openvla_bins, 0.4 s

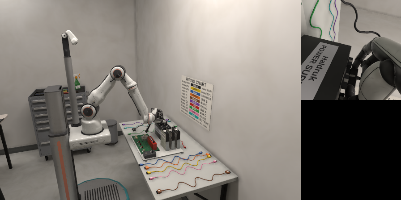R 125 184 1688, 81 27 51, -41 -36 84, 28, tips 19 34 153, 23 102 157, 9 64 89, -14 61 80, -31 59 72. Base. Camera 814, -1 -96 -29

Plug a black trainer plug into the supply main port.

128 126 127 127 129 126 23 128 128 128 128 128 128 128 128 128 128 128 128 128 128 128 128 128 128
